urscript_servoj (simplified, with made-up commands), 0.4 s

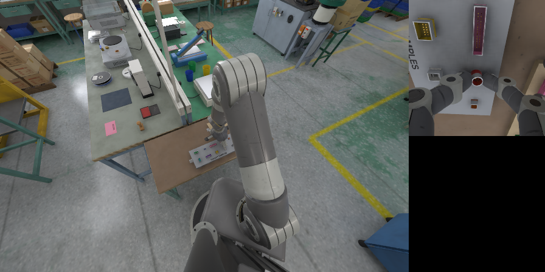R joints -44 43 -10 120 -19 20 0, 462 225 44, 13 -13 -98, 70 71 0, 11, tips 0 -18 175, 30 95 176, 0 17 178, -30 95 176. Torso joints 832. Base. Head 20 60. Camera 2 179 884, 47 17 -87, 34 -94 0
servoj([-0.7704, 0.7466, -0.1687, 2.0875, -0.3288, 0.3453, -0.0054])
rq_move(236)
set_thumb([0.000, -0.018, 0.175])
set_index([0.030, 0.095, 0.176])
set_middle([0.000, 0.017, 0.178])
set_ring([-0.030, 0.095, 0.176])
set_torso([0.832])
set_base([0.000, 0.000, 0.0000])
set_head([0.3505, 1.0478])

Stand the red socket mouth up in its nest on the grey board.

servoj([-0.7714, 0.7510, -0.1712, 2.0875, -0.3282, 0.3390, -0.0024])
rq_move(217)
set_thumb([0.000, -0.025, 0.175])
set_index([0.030, 0.101, 0.173])
set_middle([0.000, 0.023, 0.178])
set_ring([-0.030, 0.101, 0.173])
set_base([0.000, 0.000, 0.0001])
